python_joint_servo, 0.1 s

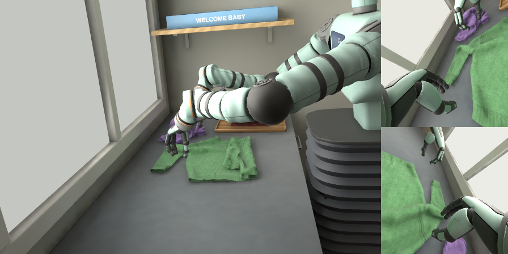R joints 47 26 -23 84 72 -86 15, 584 -116 873, 0 0 -100, 73 69 0, 34, tips 13 16 105, 17 63 105, 4 63 105. L joints 68 50 -68 89 75 -55 41, 585 138 870, 0 0 -100, -85 53 0, 30, tips 13 -18 104, 18 -61 105, 3 -61 105. Torso joints 251. Base. Camera 323 1092 1290, 21 -92 -32, -98 -19 -9
right.servo_j([0.822, 0.461, -0.410, 1.464, 1.257, -1.506, 0.267])
right.gripper.move(0.034)
right.move_thumb(0.013, 0.016, 0.105)
right.move_index(0.017, 0.063, 0.105)
right.move_middle(0.004, 0.063, 0.105)
left.servo_j([1.179, 0.880, -1.185, 1.546, 1.307, -0.952, 0.720])
left.gripper.move(0.030)
left.move_thumb(0.013, -0.018, 0.104)
left.move_index(0.018, -0.061, 0.105)
left.move_middle(0.003, -0.061, 0.105)
torso.move(0.251)
base.move(0.000, 0.000, 0.000)

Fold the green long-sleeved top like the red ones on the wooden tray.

right.servo_j([0.870, 0.416, -0.417, 1.361, 1.179, -1.448, 0.287])
right.gripper.move(0.035)
left.servo_j([1.204, 0.792, -1.184, 1.394, 1.351, -0.911, 0.593])
